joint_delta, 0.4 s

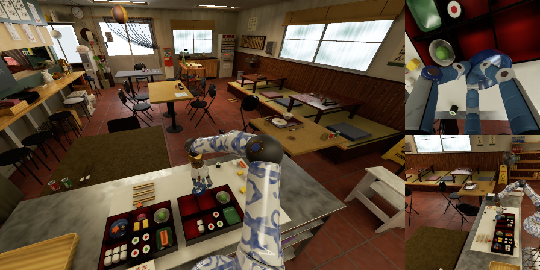R joints 40 47 56 98 -48 72 -8, 504 -50 943, -16 -16 -98, 73 64 -22, 0, tips 0 -11 145, 6 3 146, -5 3 146. Torso joints 553. Base. Camera 25 122 1598, 79 -27 -55, -32 -95 0

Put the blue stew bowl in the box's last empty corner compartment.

R453468519568539485592500t500510495i486492490m515491489 B500500500
